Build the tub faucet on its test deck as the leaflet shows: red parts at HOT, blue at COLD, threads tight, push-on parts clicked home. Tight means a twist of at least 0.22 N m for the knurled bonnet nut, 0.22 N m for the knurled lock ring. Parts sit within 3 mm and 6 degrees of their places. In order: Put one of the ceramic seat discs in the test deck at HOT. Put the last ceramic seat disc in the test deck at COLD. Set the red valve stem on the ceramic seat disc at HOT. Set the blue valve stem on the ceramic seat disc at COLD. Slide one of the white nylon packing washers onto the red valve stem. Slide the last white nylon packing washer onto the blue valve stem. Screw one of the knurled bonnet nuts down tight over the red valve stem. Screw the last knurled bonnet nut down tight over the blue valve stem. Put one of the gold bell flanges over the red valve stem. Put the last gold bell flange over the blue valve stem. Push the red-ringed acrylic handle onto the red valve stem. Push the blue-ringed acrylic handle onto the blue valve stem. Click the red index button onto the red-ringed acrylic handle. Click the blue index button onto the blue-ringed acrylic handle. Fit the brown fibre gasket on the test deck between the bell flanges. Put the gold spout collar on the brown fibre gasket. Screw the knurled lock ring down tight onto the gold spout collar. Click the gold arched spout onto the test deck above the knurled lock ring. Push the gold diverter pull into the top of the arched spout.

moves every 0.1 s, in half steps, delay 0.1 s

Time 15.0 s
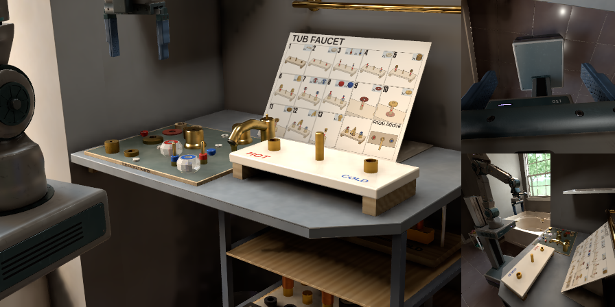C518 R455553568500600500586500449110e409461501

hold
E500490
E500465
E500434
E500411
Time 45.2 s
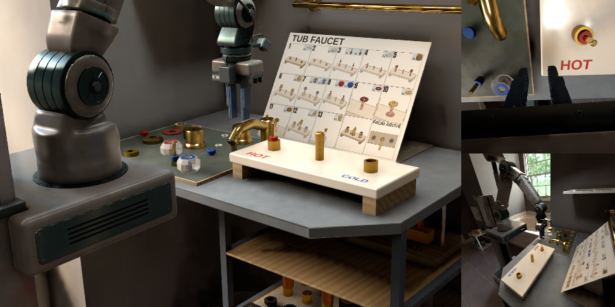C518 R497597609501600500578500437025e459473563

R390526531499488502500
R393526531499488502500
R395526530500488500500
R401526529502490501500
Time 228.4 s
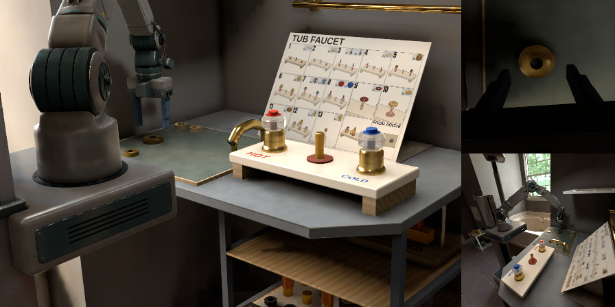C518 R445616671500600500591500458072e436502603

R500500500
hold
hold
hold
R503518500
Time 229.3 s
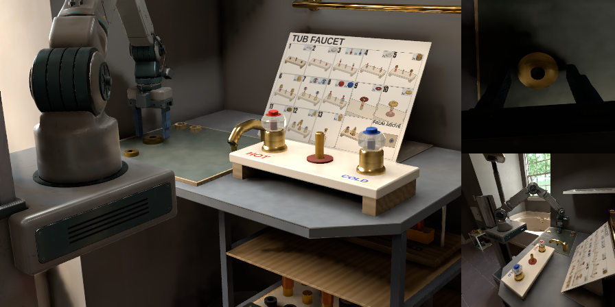C518 R445624672500600500591500458072e437507606

R501512498
hold
hold
hold
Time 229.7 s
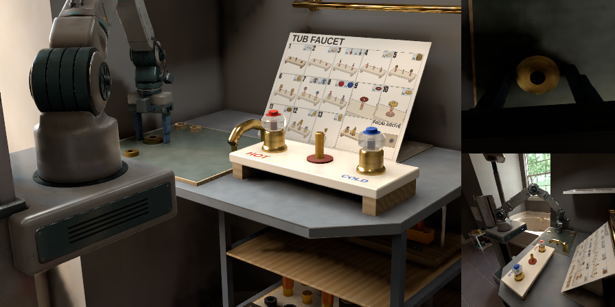C518 R445625671500600500591500458072e437507607

R500500500500500500460
R500500500500500500460
R500500500500500500460
R500500500500500500490
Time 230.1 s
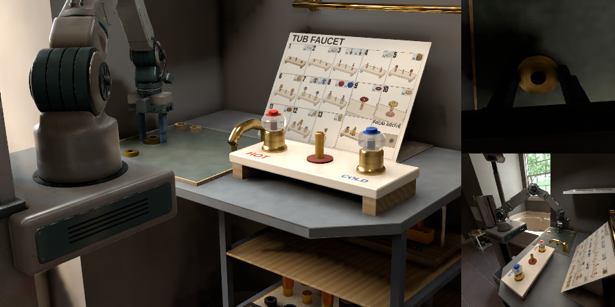C518 R445625671500600500591500458052e437508607

R500500500500500500490
R500500500500500500490
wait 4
R508476493
R521452483500502500500
R545440462502506501500
R565446442500508500500
R577450433499508502500
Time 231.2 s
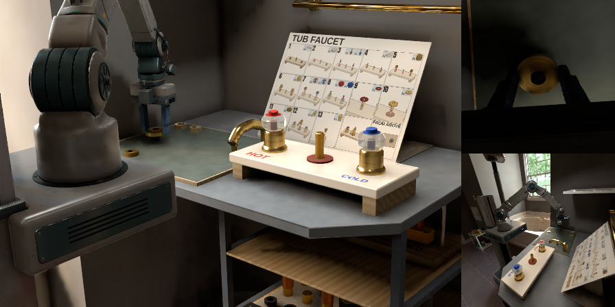C518 R451617666500600501590500456052e441498600

R578450432499508502500
R578450432500508500500
R578450432498508499500
R578450432498508499500
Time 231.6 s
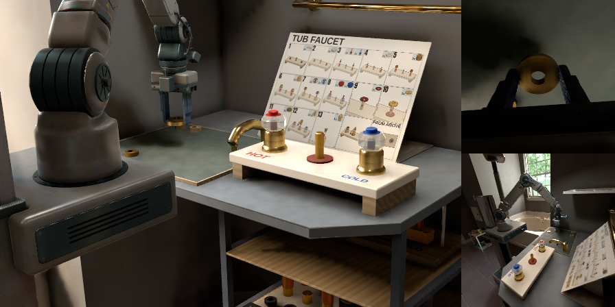C518 R467607652500600501587501451052e448487589

R578450432499508502500
R578450432500508500500
R578450432500508500500
R578452432498508499500
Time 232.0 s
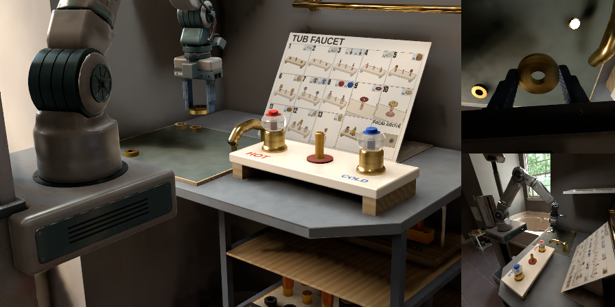C518 R483596638500600501584501446052e453479577

R580452430497508500500
R580456430500508500500
R580460430500508500500
R582468427500508500500
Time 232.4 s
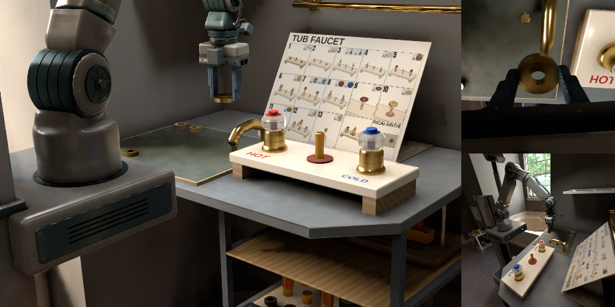C518 R499587624500600500581501441052e457474567

R585474427500508500500
R586486425500510500500
R586496425498510499500
R585512427498508499500
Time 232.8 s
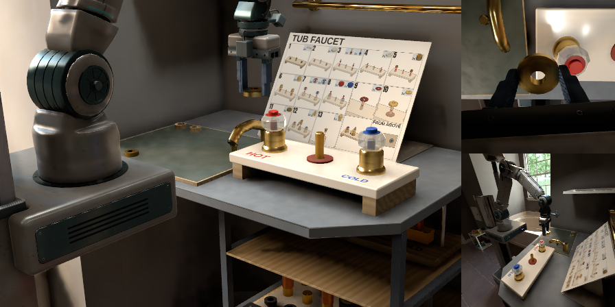C518 R516583609499600500577501437052e463473561

R584522428500508500500
R581528431500508500500
R576528435500508500500
R555530452500506500500
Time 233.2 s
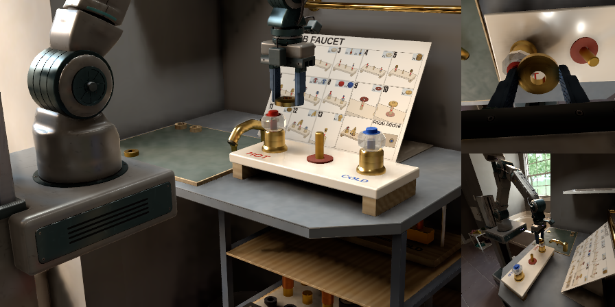C518 R533587594499600500574501432052e473477559

R533528470
R514518488498502499500
hold
hold
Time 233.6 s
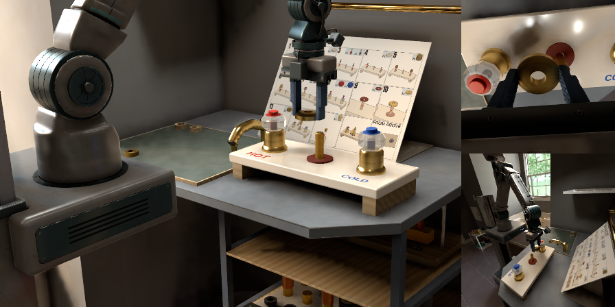C518 R539592589499600500572500430052e477479559

R498500499
hold
hold
R508504486501500498500
R516508469
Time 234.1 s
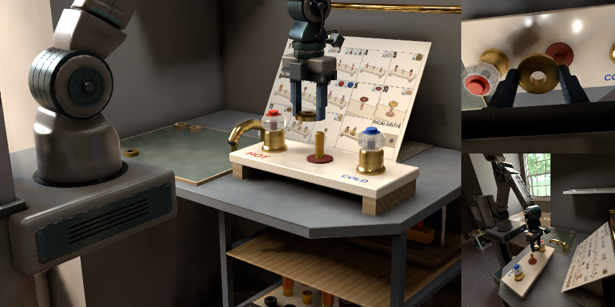C518 R539592588500600500572500430052e477479559

R522512459503500500500
R523514460
R516520472501500498500
R508524486
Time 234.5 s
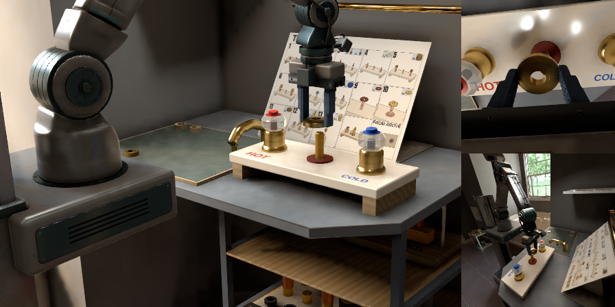C518 R543595581500600501572501430052e481480556

R501522496e506508512
R498516499e504508511
R500508500
hold
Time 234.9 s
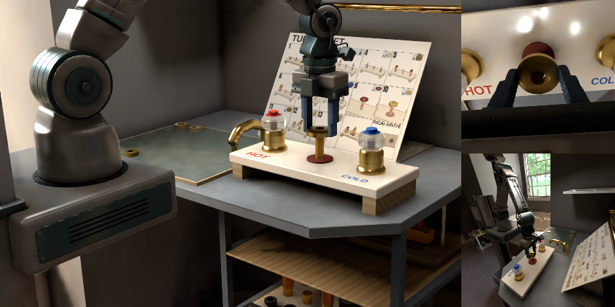C518 R544599580501600501572500430052e482482557

hold
hold
R500516500
R500532500
R500544500
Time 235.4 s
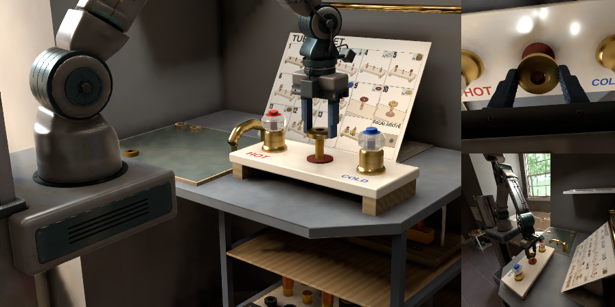C518 R544601580501600501572500430052e483483558

R500544500
R500538500
R500528500
R500516500
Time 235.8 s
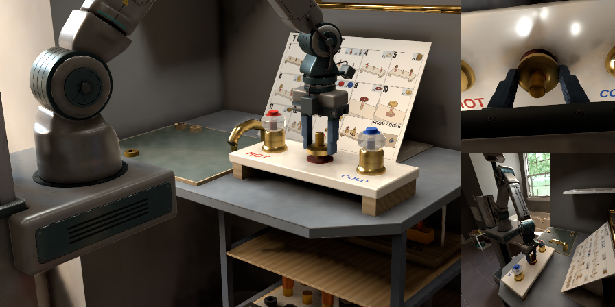C518 R544610580500600501572500430052e487487560

R500510500
hold
R500502500500500500517
hold
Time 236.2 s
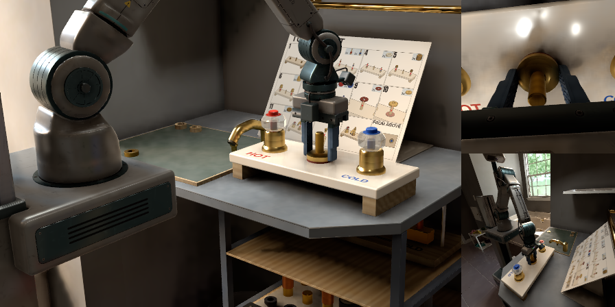C518 R544612580501600501572500430052e488488560

hold
hold
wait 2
R500472500
R497444500
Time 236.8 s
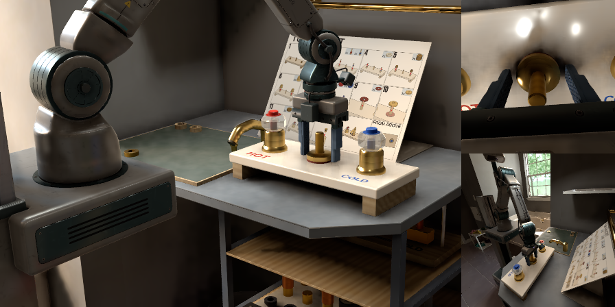C518 R544612580501600501572500430069e487487560

R483420509500492500500
R464416520500484500483
R440428535500474500500
R424446542499466502500
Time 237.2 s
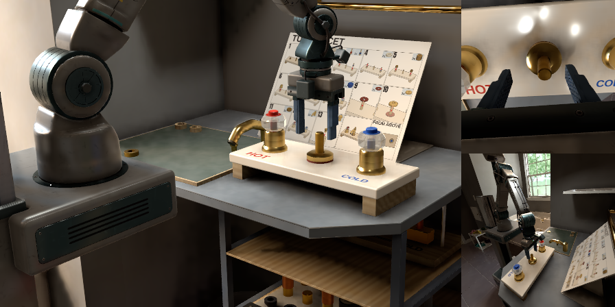C518 R539596583501600501577500436055e476478556

R418458547499462502500
R416464549500462500500
R413472547500462500500
R413480547500460500500
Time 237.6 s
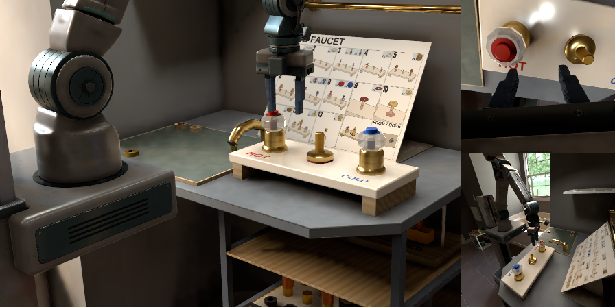C518 R522587592501600501591500458052e465471554

R415492548499460502500
R416500549499462502500
R415510551499462502500
R416516549500462500500
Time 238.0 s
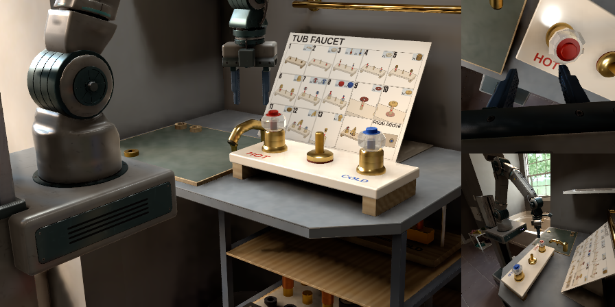C518 R505586602500600501599500484052e458469555

R415526548500462500500
R415532548500462500500
R415534548500462500500
R415534548500462500500
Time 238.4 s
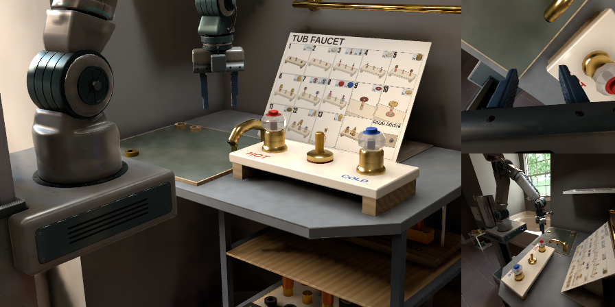C518 R488591612500600500599500512052e455470560

R415536548500462500500
R415536548502462501500
R418536547502462501500
R418534547500462500500
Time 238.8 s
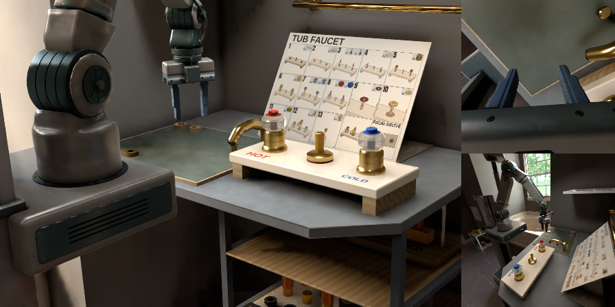C518 R470599622500600500592500538052e453474568

R415534548500462500500
R414534549500462500500
R415534548500462500500
R418534547500462500500
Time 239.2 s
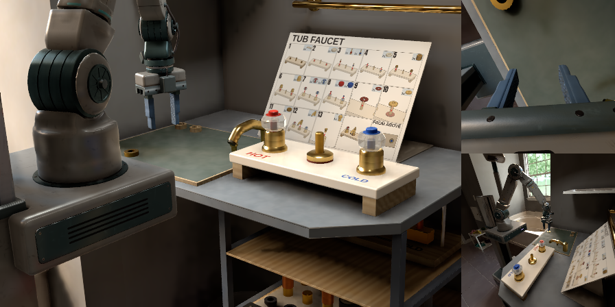C518 R453606632500600500579500562052e449479579

R420534547500462500500e471532551
R426532544502466501500e469532547
R445532531502476501500e478528538
R467530517500486500500
